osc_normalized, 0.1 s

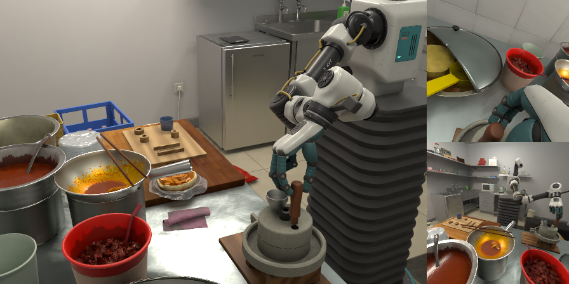R 431 -640 265, 27 -5 -96, -24 -97 -2, 21, tips 15 27 124, 24 63 125, 6 63 125, -10 42 57, -22 41 53. Base. Camera 1071 -1099 719, -84 36 -41, 40 92 -1

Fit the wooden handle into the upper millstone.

[0.004, 0.000, -0.016, -0.011, -0.005, -0.001, 0.87, 0.000, 0.000, 0.000, 0.000, 0.000, 0.000, 0.000, 0.000, 0.000, 0.000, 0.000, 0.000, 0.000, 0.000, 0.000, 0.000, 0.000, 0.000]
